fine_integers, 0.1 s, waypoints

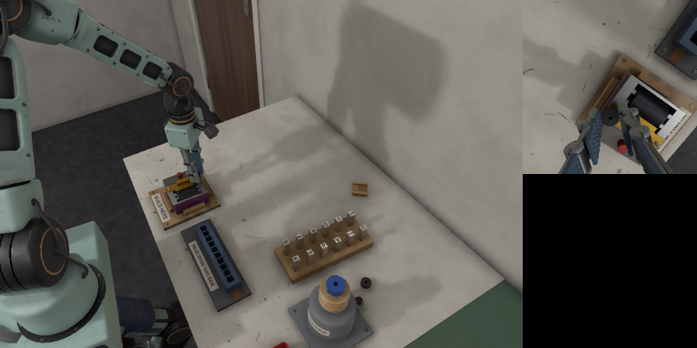R 348 309 85, -2 0 -100, -59 -80 1, 23. Base. Camera 275 -428 779, 23 66 -71, 92 -39 -6
34800,30924,8545,29793,-9826,-242,2300,0,0,0

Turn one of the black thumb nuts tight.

34844,31011,8445,29723,-10063,-226,1405,29,21,8
